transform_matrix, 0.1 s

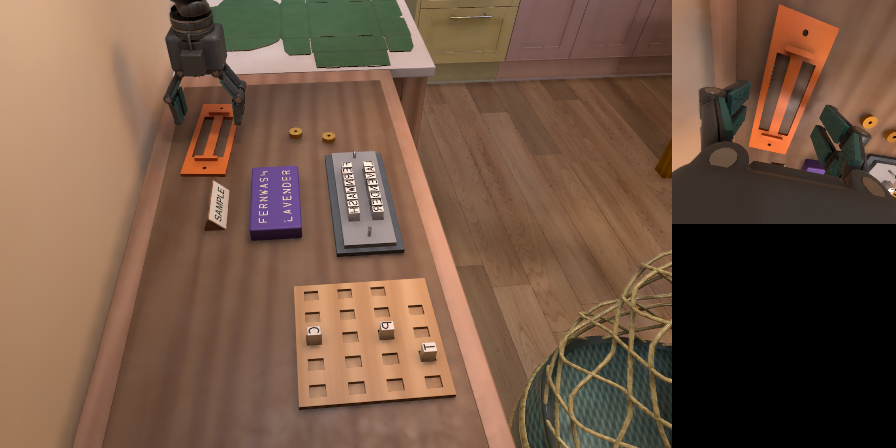R 968 -126 62, 0 0 -100, -99 -17 0, 88. Camera 630 606 555, 11 -71 -70, -99 -16 1
matrix: 0.170 -0.985 -0.005 0.968 -0.985 -0.170 0.001 -0.126 -0.002 0.004 -1.000 0.062; gripper: 0.088

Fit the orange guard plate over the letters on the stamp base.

matrix: 0.162 -0.987 0.005 0.968 -0.987 -0.162 -0.005 -0.127 0.006 -0.004 -1.000 0.059
